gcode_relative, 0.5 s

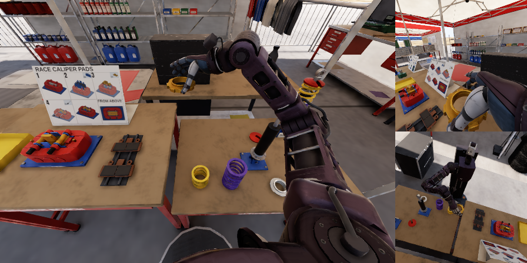R 521 -82 1175, 1 73 -69, 99 10 13, 81, tips 6 -4 104, 21 112 91, 3 104 102, -13 93 99, -32 81 88. Base. Head -17 48. Camera 127 -23 1374, 64 -20 -74, -29 -96 0

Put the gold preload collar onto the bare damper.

G91 G1 X0.1 Y-0.8 Z-0.1
M100 (base) -38.5 -134.1 -0.6
